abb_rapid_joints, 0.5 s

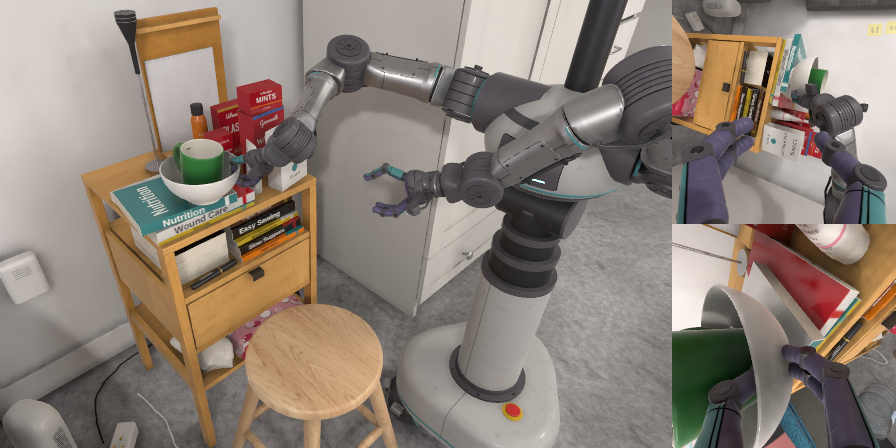R joints 114 61 48 94 50 83 94, 388 -442 790, 24 -73 -63, -47 49 -74, 0, tips 0 -7 95, 8 3 96, -8 6 96. L joints 131 -3 46 111 150 -28 -15, 319 -150 858, 34 -86 -37, 14 -34 93, 43, tips 0 28 96, 8 -27 97, -8 -27 97. Torso joints 153. Camera 836 271 1270, -58 -57 -58, -71 70 2
T_ROB_R: MoveAbsJ [114.3,61.2,47.9,93.7,50.3,82.7,94.2], vmax, fine, tool0;
T_ROB_R: g_MoveTo 0.0;
T_ROB_R: Set_thumb [0.0,-6.7,94.5];
T_ROB_R: Set_index [7.6,3.4,95.6];
T_ROB_R: Set_middle [-7.6,5.8,95.8];
T_ROB_L: MoveAbsJ [130.9,-3.4,46.3,110.9,150.3,-27.9,-15.1], vmax, fine, tool0;
T_ROB_L: g_MoveTo 43.4;
T_ROB_L: Set_thumb [0.0,27.6,96.0];
T_ROB_L: Set_index [7.6,-27.1,96.6];
T_ROB_L: Set_middle [-7.6,-27.1,96.5];
Set_torso [152.8];

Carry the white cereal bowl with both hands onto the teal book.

T_ROB_R: MoveAbsJ [108.3,52.5,49.6,73.4,56.0,77.8,90.4], vmax, fine, tool0;
T_ROB_R: Set_thumb [0.0,22.4,67.5];
T_ROB_R: Set_index [7.6,-23.1,73.6];
T_ROB_R: Set_middle [-7.6,-23.4,72.3];
T_ROB_L: MoveAbsJ [131.3,-3.4,46.2,111.6,150.6,-28.3,-15.3], vmax, fine, tool0;
T_ROB_L: g_MoveTo 43.8;
T_ROB_L: Set_thumb [0.0,27.5,95.9];
T_ROB_L: Set_index [7.6,-27.4,96.6];
T_ROB_L: Set_middle [-7.6,-27.9,96.5];
